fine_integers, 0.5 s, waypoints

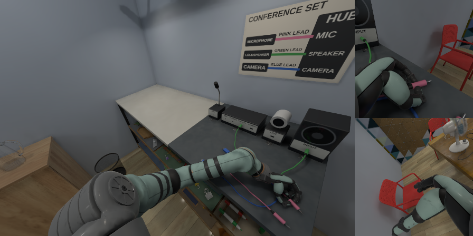R 149 -402 454, 91 -30 -29, -39 -83 -39, 81, tips 13 -10 103, 18 89 104, 3 90 105. L 495 -16 -2, -33 -67 -66, -89 45 -1, 5, tips 15 -23 90, 16 -44 91, 5 -37 63. Base. Head 49 27. Camera 158 69 502, 48 67 -56, 74 -65 -15
14856,-40184,45384,-23039,8890,-18359,8060,1260,-1036,10329,1784,8899,10428,338,8963,10528,49465,-1580,-153,12395,-20169,5661,473,1546,-2303,8987,1602,-4385,9136,539,-3688,6261,0,0,0,8569,4693

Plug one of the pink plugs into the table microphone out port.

14953,-40187,45380,-23036,8898,-18347,8060,1258,-1031,10331,1785,8896,10429,337,8961,10529,49647,-1046,1656,12712,-19998,5655,0,1680,-4014,8314,1887,-3114,8193,519,-3767,5814,-2,-1,-1,8547,4685
